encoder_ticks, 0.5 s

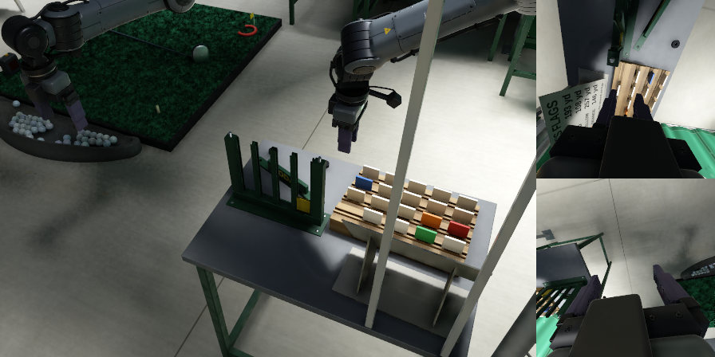R joints 16 5 18 83 -1 -100 -19, 501 -404 357, 0 0 -100, 0 -100 0, 94. L joints 58 46 -111 115 -56 -37 61, 261 205 290, 0 0 -100, -100 1 0, 32. Torso joints 787. Base. Camera 1054 428 1022, -61 -34 -72, -43 90 -6
2227,2108,2258,2998,2041,910,1837,94,2713,2568,783,3354,1412,1624,2744,32,787,0,0,2048

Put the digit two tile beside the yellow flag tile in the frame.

2227,2108,2258,2999,2041,908,1837,94,2649,2707,695,3274,1675,1661,2451,32,786,0,0,2048
